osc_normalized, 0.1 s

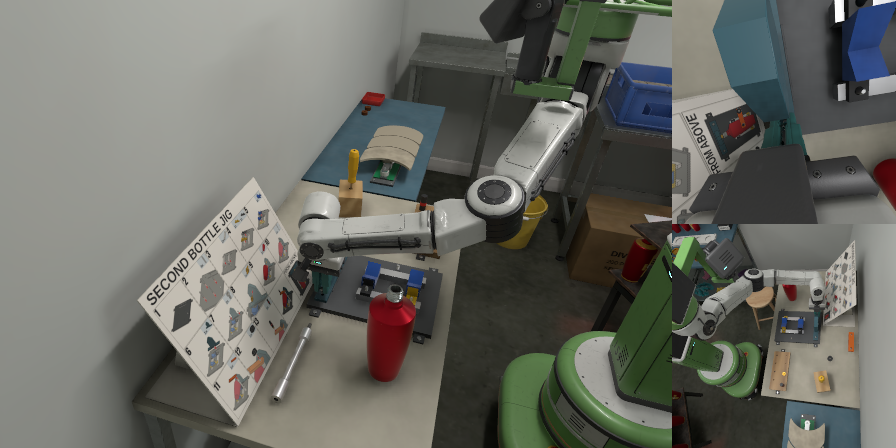R 772 293 47, 0 -17 -99, -100 0 0, 10. Base. Camera 530 1092 797, 22 -79 -57, -96 -29 4

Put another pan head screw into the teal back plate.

[0.000, 0.000, -0.006, 0.000, 0.000, 0.000, 1.00, 0.000, 0.000, 0.000]
